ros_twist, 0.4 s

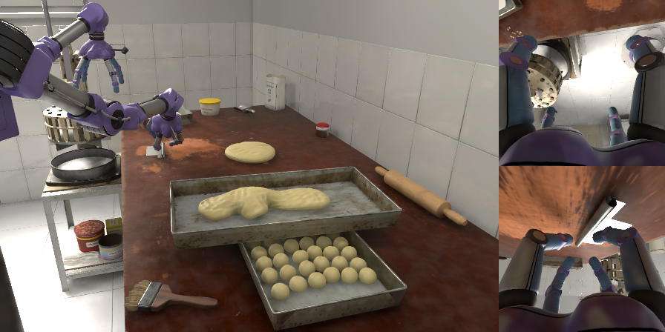R 847 -24 52, 41 50 -76, -27 87 42, 53, tips 0 -37 179, 42 -1 179, 0 36 178, -36 0 179. L 773 227 286, -1 9 -100, -19 -98 -9, 195, tips 0 110 179, 110 0 179, 0 -110 179, -110 0 179. Camera -499 -1067 621, 84 39 -39, 42 -91 0

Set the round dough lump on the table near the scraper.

right_twist: {linear: {x: 0.006, y: -0.191, z: 0.061}, angular: {x: -0.53, y: -0.25, z: 0.10}}
right_gripper: {position: 0.089}
right_thumb: {thumb_x: 0.000, thumb_y: -0.026, thumb_z: 0.002}
right_index: {index_x: -0.012, index_y: 0.004, index_z: 0.005}
right_middle: {middle_x: 0.000, middle_y: 0.010, middle_z: 0.002}
right_ring: {ring_x: -0.012, ring_y: 0.000, ring_z: -0.001}
left_twist: {linear: {x: 0.000, y: 0.000, z: 0.000}, angular: {x: 0.00, y: 0.00, z: 0.00}}
left_gripper: {position: 0.195}
left_thumb: {thumb_x: 0.000, thumb_y: 0.000, thumb_z: 0.000}
left_index: {index_x: 0.000, index_y: 0.000, index_z: 0.000}
left_middle: {middle_x: 0.000, middle_y: 0.000, middle_z: 0.000}
left_ring: {ring_x: 0.000, ring_y: 0.000, ring_z: 0.000}
